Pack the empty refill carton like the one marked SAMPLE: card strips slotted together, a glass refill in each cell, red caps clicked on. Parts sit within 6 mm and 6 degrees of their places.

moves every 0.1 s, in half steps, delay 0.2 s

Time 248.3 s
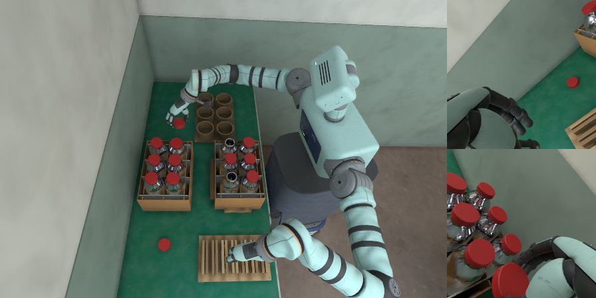C557 R468708419499600501411500454040t514514605i521567605m506567605e520699488 L523695292500600499598500520016t512474605i520446605m505446606e610680271

R575502428500488498500e487502459
R573502430498486498500e489504455
R573502430500486500500e488500453
R575502430500488500500e490496449
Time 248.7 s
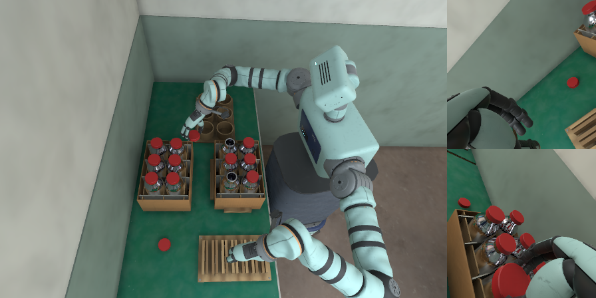C557 R484707403500600500417500445040t514514605i521567605m506567605e517698481 L523695292500600499598500520016t512474605i520446605m505446606e610680271

R575502432498488498500e492498444
R573502432498486498500
R573504432500486500500
R571502432500486500500
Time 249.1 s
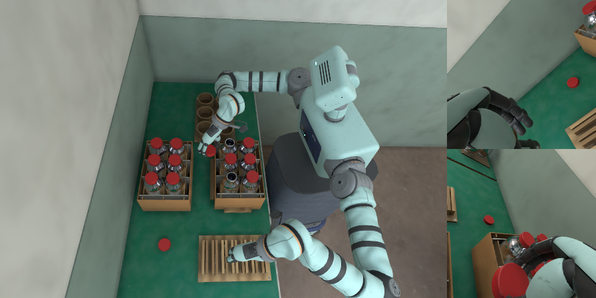C557 R501708388500600500422500437040t514514605i521567605m506567605e515697470 L523695292500600499598500520016t512474605i520446605m505446606e610680271

R567502437498488498500
R553500454498490498500e504504448
R536500471
R519498487498496500500
